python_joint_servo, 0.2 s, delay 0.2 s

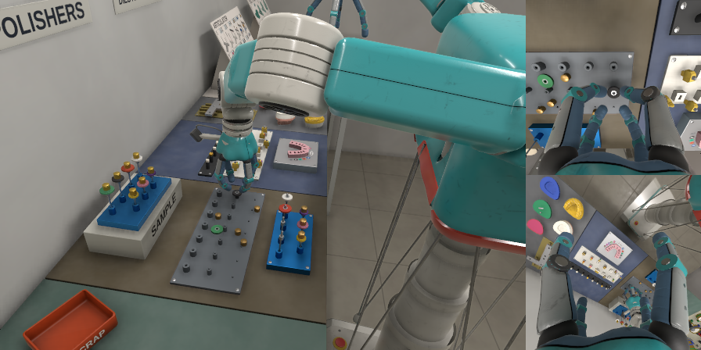R joints 113 73 -75 115 123 -97 -21, 355 -223 1182, 0 0 -100, 0 100 0, 126, tips 0 -73 123, 72 0 123, 0 72 123, -72 0 123. L joints 98 28 -103 78 -74 64 25, 498 67 899, 1 0 -100, 78 -63 1, 30, tips 0 21 123, 21 0 123, 0 -22 123, -22 0 123. Torso joints 454. Camera 293 676 1341, 20 -81 -55, -96 -26 4
right.servo_j([1.965, 1.267, -1.314, 2.009, 2.152, -1.693, -0.368])
right.gripper.move(0.126)
right.move_thumb(0.000, -0.073, 0.123)
right.move_index(0.072, 0.000, 0.123)
right.move_middle(0.000, 0.072, 0.123)
right.move_ring(-0.072, 0.000, 0.123)
left.servo_j([1.707, 0.484, -1.790, 1.366, -1.294, 1.124, 0.445])
left.gripper.move(0.030)
left.move_thumb(0.000, 0.021, 0.123)
left.move_index(0.021, 0.000, 0.123)
left.move_middle(0.000, -0.022, 0.123)
left.move_ring(-0.022, 0.000, 0.123)
torso.move(0.454)

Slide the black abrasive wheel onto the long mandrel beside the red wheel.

left.servo_j([1.686, 0.469, -1.801, 1.356, -1.311, 1.104, 0.451])
left.move_middle(0.000, -0.021, 0.123)
left.move_ring(-0.021, 0.000, 0.123)
